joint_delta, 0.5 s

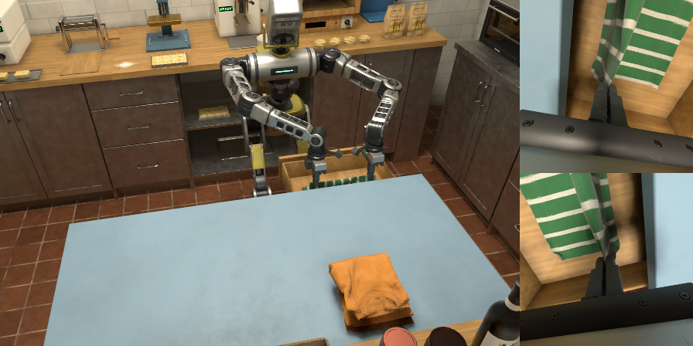R joints 89 -2 -108 58 -84 72 -30, 519 39 801, 7 0 -100, 100 1 7, 2. L joints 71 46 -78 84 -105 84 -53, 519 266 802, 7 0 -100, -100 -1 -7, 2. Torso joints 343. Base. Camera 1832 -397 1932, -78 12 -62, 18 98 -2

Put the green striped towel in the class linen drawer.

R503532469626447452608498 L460557491604463456556499 B500500500
